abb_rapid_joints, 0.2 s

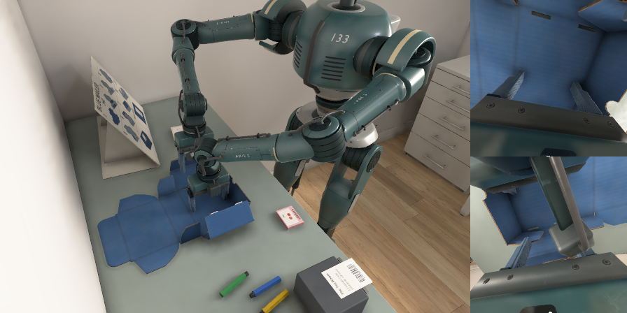R joints 86 35 -107 98 79 -68 -13, 472 -139 83, 10 3 -99, 98 -20 9, 72. L joints 75 2 -104 60 88 -66 -42, 496 -38 16, -2 -10 -99, -98 20 0, 94. Torso joints 454. Base. Camera 886 565 770, -49 -60 -63, -77 64 0
T_ROB_R: MoveAbsJ [85.8,35.3,-106.6,97.9,79.3,-68.0,-13.0], vmax, fine, tool0;
T_ROB_R: g_MoveTo 71.9;
T_ROB_L: MoveAbsJ [75.2,1.7,-104.4,59.9,88.5,-65.6,-42.3], vmax, fine, tool0;
T_ROB_L: g_MoveTo 94.0;
Set_torso [454.2];
Set_base [0.0,0.0,0.0];

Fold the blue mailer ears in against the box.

T_ROB_R: MoveAbsJ [85.0,35.1,-107.1,97.7,78.3,-67.2,-12.4], vmax, fine, tool0;
T_ROB_R: g_MoveTo 73.2;
T_ROB_L: MoveAbsJ [73.9,1.3,-104.8,58.4,88.2,-64.4,-43.3], vmax, fine, tool0;
Set_torso [452.7];
